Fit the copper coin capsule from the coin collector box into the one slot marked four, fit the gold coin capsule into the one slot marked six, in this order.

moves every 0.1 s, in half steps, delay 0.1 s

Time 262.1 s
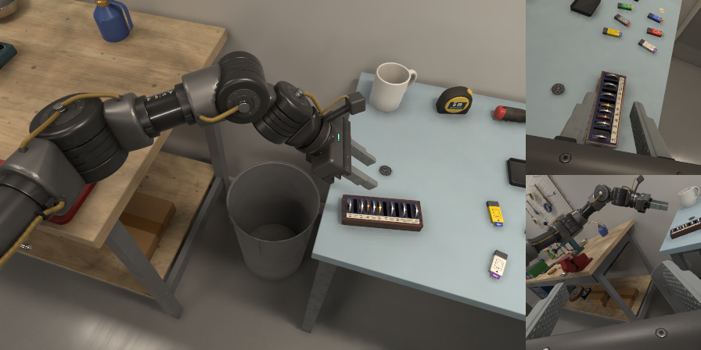C555 R528619210467507594590534529110e534645092 L546642346576565492489500401042e434601334

done
